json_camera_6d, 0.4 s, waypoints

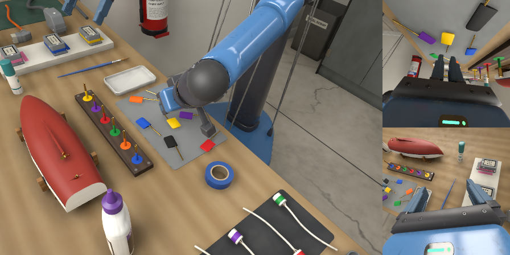R -296 -308 775, -38 93 -5, -90 -35 25, 94. L -58 -55 708, -39 12 91, -86 31 -41, 16. Camera 523, 8 -69 -71
{"right": {"position": [-0.296, -0.308, 0.775], "rotation": [-0.212, -0.134, -0.968, -0.902, -0.354, 0.246], "gripper": 0.094}, "left": {"position": [-0.058, -0.055, 0.708], "rotation": [0.336, 0.942, 0.019, -0.858, 0.314, -0.407], "gripper": 0.016}}

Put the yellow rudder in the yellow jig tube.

{"right": {"position": [-0.296, -0.308, 0.775], "rotation": [-0.212, -0.133, -0.968, -0.902, -0.354, 0.246], "gripper": 0.094}, "left": {"position": [-0.062, -0.036, 0.735], "rotation": [0.336, 0.942, 0.019, -0.858, 0.314, -0.407], "gripper": 0.016}}
